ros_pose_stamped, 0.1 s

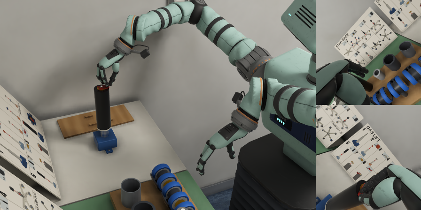R 492 -450 257, 6 -3 -100, 100 -6 6, 0, tips 13 32 104, 18 43 105, 4 42 105. L 406 20 255, 0 0 -100, -100 0 0, 81, tips 13 10 103, 18 -89 104, 3 -89 105. Base. Camera 877 517 873, -42 -71 -56, -87 50 3
right_pose: {position: {x: 0.4925, y: -0.4497, z: 0.2570}, orientation: {x: 0.729, y: 0.683, z: 0.012, w: 0.030}}
right_gripper: {position: 0.0000}
right_thumb: {thumb_x: 0.0131, thumb_y: 0.0319, thumb_z: 0.1041}
right_index: {index_x: 0.0175, index_y: 0.0427, index_z: 0.1052}
right_middle: {middle_x: 0.0042, middle_y: 0.0424, middle_z: 0.1049}
left_pose: {position: {x: 0.4058, y: 0.0201, z: 0.2552}, orientation: {x: 0.707, y: -0.707, z: -0.001, w: 0.001}}
left_gripper: {position: 0.0806}
left_thumb: {thumb_x: 0.0127, thumb_y: 0.0103, thumb_z: 0.1033}
left_index: {index_x: 0.0178, index_y: -0.0890, index_z: 0.1043}
left_middle: {middle_x: 0.0034, middle_y: -0.0895, middle_z: 0.1053}
base: {forward: 0.0000, left: 0.0000, turn_left: 0.000}

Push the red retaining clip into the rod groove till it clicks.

right_pose: {position: {x: 0.4910, y: -0.4499, z: 0.2559}, orientation: {x: 0.729, y: 0.684, z: 0.011, w: 0.029}}
right_thumb: {thumb_x: 0.0132, thumb_y: 0.0312, thumb_z: 0.1041}
right_index: {index_x: 0.0186, index_y: 0.0442, index_z: 0.1047}
right_middle: {middle_x: 0.0042, middle_y: 0.0439, middle_z: 0.1049}
left_pose: {position: {x: 0.4051, y: 0.0200, z: 0.2553}, orientation: {x: 0.707, y: -0.707, z: -0.001, w: 0.001}}
base: {forward: 0.0000, left: -0.0001, turn_left: 0.000}
